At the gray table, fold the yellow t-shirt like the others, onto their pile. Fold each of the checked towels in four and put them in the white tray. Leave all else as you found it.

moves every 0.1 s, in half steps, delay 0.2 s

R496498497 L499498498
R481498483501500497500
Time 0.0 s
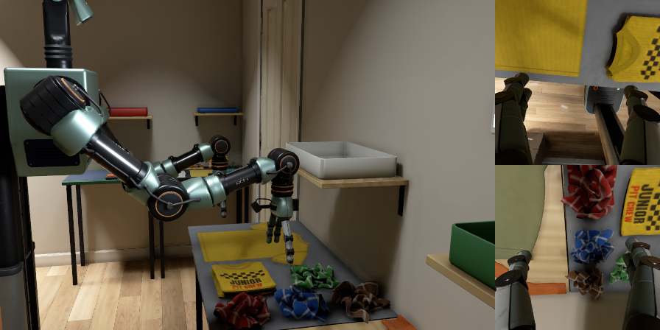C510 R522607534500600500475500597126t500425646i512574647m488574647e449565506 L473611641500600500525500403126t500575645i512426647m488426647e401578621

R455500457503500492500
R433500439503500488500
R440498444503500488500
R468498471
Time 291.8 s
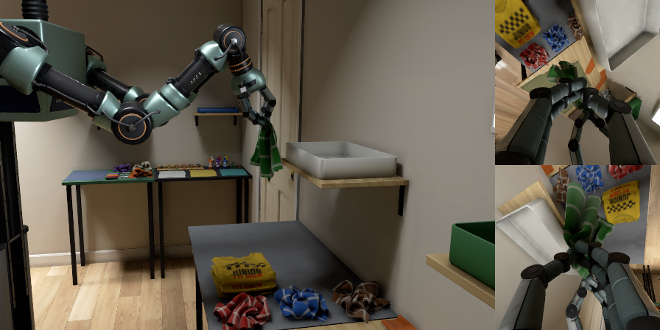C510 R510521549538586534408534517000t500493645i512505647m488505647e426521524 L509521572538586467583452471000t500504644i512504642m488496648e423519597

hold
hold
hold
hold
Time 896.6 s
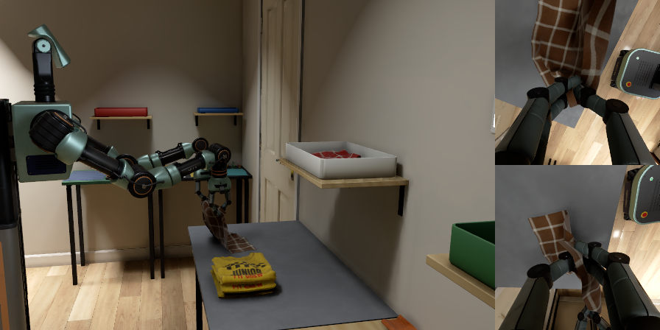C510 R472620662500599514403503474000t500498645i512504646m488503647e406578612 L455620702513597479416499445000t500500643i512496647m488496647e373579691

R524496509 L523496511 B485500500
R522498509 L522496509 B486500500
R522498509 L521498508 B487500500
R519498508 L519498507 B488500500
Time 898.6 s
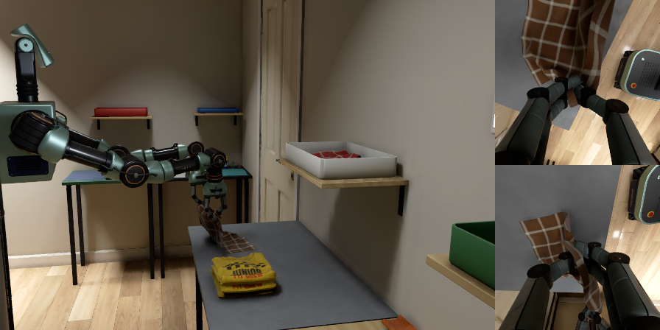C510 R467624659500599514403504474000t500498645i512504646m488503647e400571607 L450625700513597479416500445000t500500643i512496647m488496647e365572690

R471528485 L470526488
R472526487502500499500 L472526487
R472526487503500501500 L472526487
R473528486503500501500 L472528487
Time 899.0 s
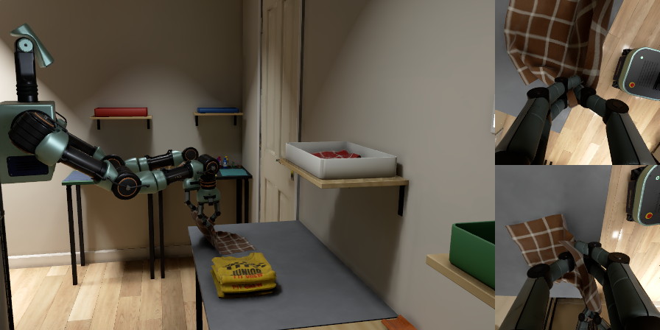C510 R461630657500599514403504474000t500498645i512504646m488503647e394580606 L444630698513597480416499445000t500500643i512496647m488496647e360581687

R475528485503500501500 L474528488
R474528488505498502500 L474528488
R474526488505498502500 L474528488
R473528486505500502500 L474528488
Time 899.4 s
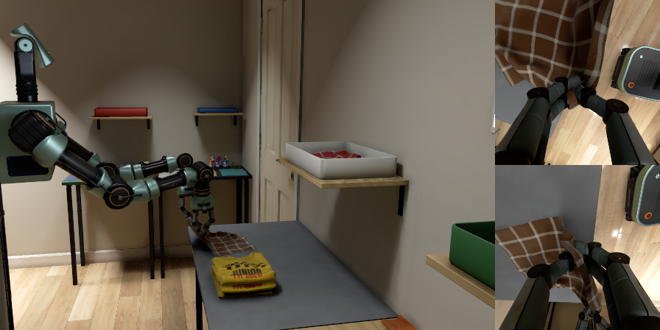C510 R456637654499599516403504475000t500498645i512504646m488503647e388587604 L438636695513597480416499445000t500500643i512496647m488496647e355588684

R473528486 L474526488
R474528488505500502500 L473528486
R475526490507500501500 L474528488
R475528485507500501500 L474528488
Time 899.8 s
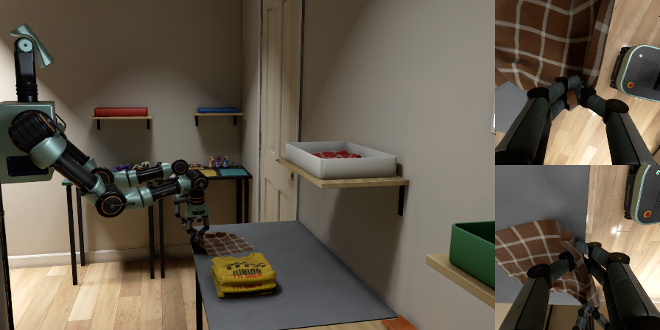C510 R451643652498598520403503474000t500498645i512504646m488503647e382593601 L433643693513597480416499445000t500500643i512496647m488496647e350593681

R473530486505500502500 L474528488
R474528488507500501500 L474528488
R477526489508500503500 L477526489
R485516492 L485514492
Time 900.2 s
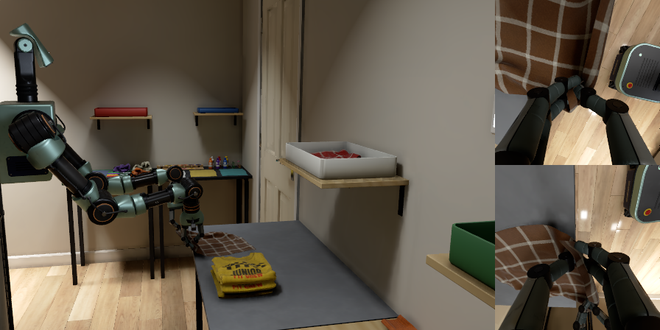C510 R446649650497597524403504474000t500498645i512504646m488503647e377598598 L428649691513597480416499445000t500500643i512496647m488496647e345597678

hold
hold
hold
hold
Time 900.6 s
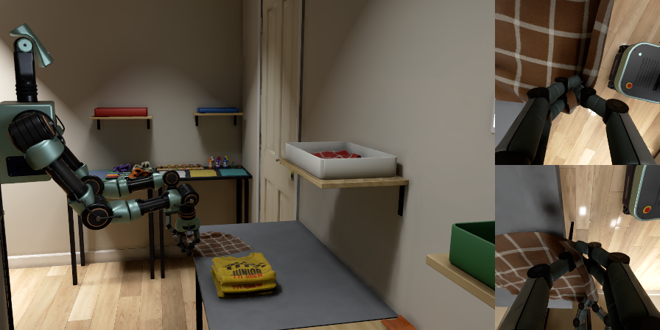C510 R443653648496596528403503475000t500498645i512504646m488503647e374601595 L425653689513597480416499445000t500500643i512496647m488496647e342600676

R512482506497500499500 L510482506
R523466511495500498500 L524468513
R532458516494500496500 L532460516
R529460515492500497500 L531462514
R529458515 L530458512
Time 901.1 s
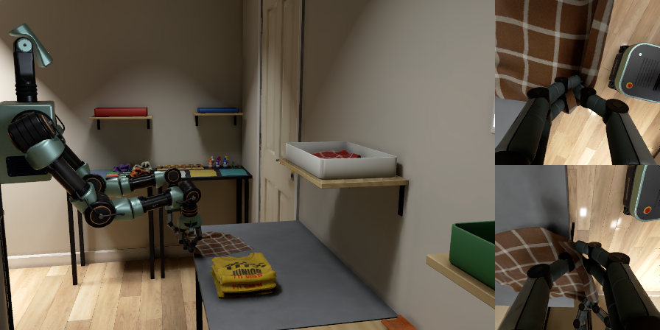C510 R445650649497597526403504475000t500498645i512504646m488503647e377599597 L428650690513597480416499445000t500500643i512496647m488496647e345598678

R528458513495500498500 L528458513
R530458512495500498500 L528458513
R529458515495500498500 L530458512
R528460513496500500500 L528460513
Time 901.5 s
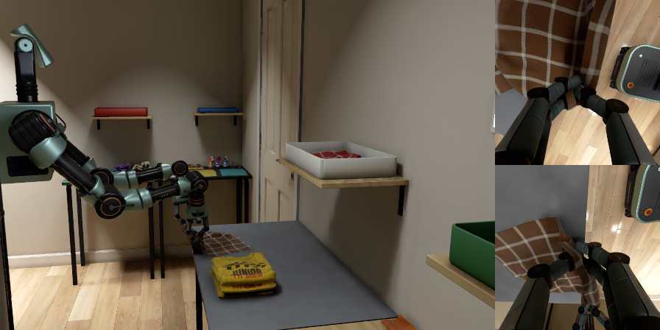C510 R452642652498598521403504474000t500498645i512504646m488503647e383593601 L434642693512597480416499445000t500500643i512496647m488496647e351592681

R528458513496500500500 L528458513499500498500
R528456513495500498500 L528458513
R528456513 L528458513
R527458514498500496500 L527458511
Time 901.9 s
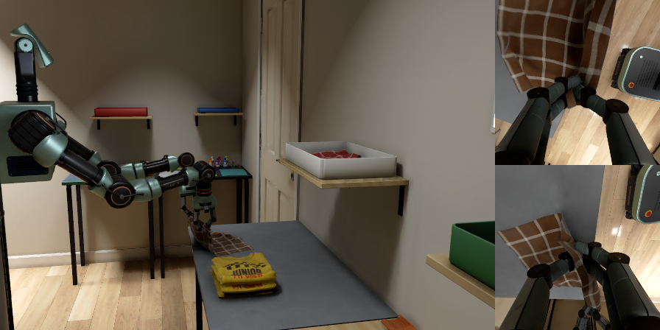C510 R458634655498598518403503474000t500498645i512504646m488503647e391584604 L441634696513597479416499445000t500500643i512496647m488496647e357585685

R527460511497500495500 L527458511
R526458512 L527458511501500497500
R527456511499500494500 L526458512502500495500
R527458510499500494500 L526458512502498495500
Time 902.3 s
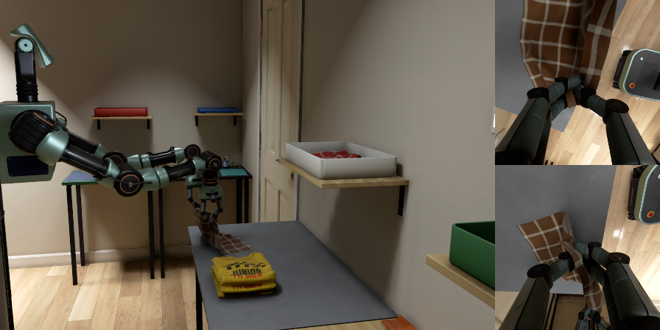C510 R465625658501599515404505474000t500498645i512504646m488503647e397575607 L448626699513597479416499445000t500500643i512496647m488496647e363575689

R525456510499500494500 L526456512504498494500
R523454511499500494500 L523454511504500494500
R522454509498502492500 L521454508503500492500
R519454508498502492500 L519452508503500492500
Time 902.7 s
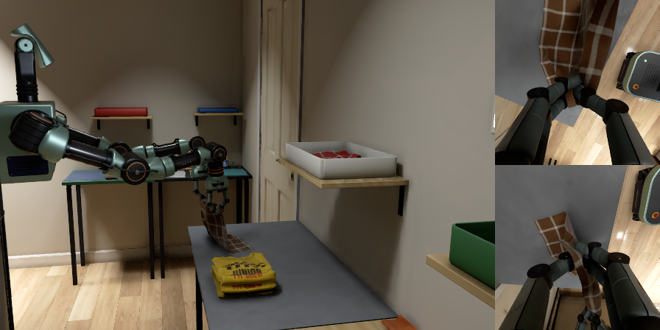C510 R471617661504599514404508474000t500498645i512504646m488503647e402566609 L454617702516597481417503444000t500500643i512496647m488496647e367567691

R519452508500500491500 L519452508503498492500
R517452508499500489500 L518454509503498492500
R516452506499500489500 L517452508503500492500
R514450507500500491500 L514450507505500491500
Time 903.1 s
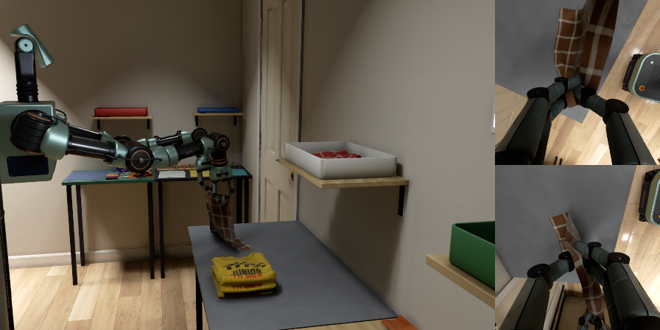C510 R477608663510599514404513475000t500498645i512504646m488503647e405557610 L459608704521596483418508444000t500500643i512496647m488496647e370560692

R513450505500500491500 L514450507505500491500
R512448506500502491500 L513448505506504490500
R511450504500502491500 L511448504507510492500
R511448504500500491500 L511448504509516491500
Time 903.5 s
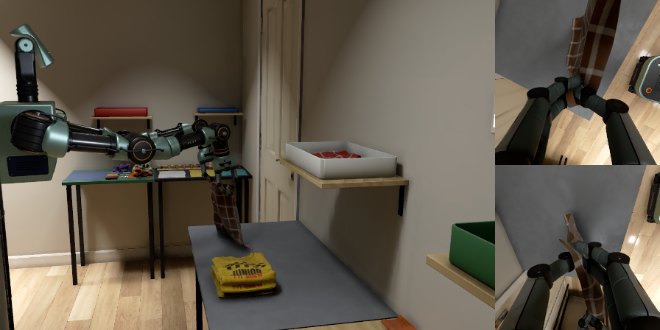C510 R481598665517598513405520475000t500498645i512504646m488503647e406550611 L464598706527595485418515444000t500500643i512496647m488496647e371555693

R508450503501500493500 L511450504509520491500
R506448504501500493500 L508450503511524490500
R505450502501500493500 L506452504511524490500
R500468500 L503468501507516492500
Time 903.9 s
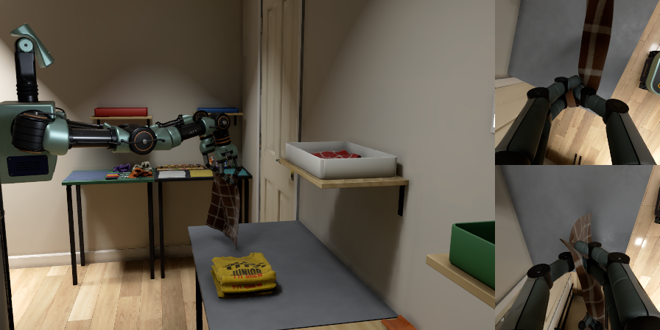C510 R484588667522597513406525475000t500498645i512504646m488503647e407542612 L467588707532594488414523454000t500500643i512496647m488496647e373549693

L497486499503506496500
hold
hold
hold
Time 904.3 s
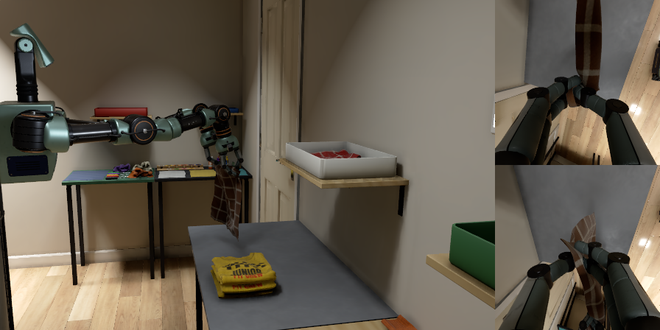C510 R486581668525596514407528476000t500498645i512504646m488503647e407535613 L469582708535593489411529465000t500500643i512496647m488496647e373546694

hold
hold
L492498497
hold
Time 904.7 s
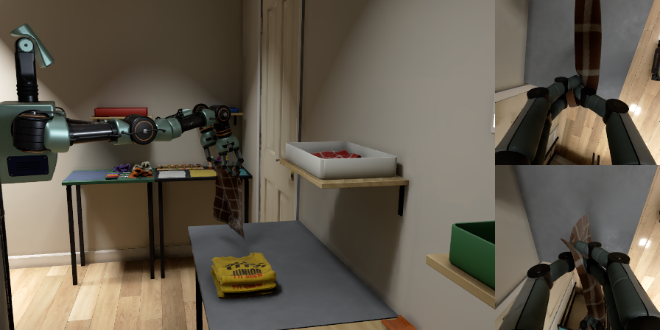C510 R486582668525596514407528476000t500498645i512504646m488503647e407535613 L469582708535593489411529465000t500500643i512496647m488496647e373546694

hold
hold
hold
hold
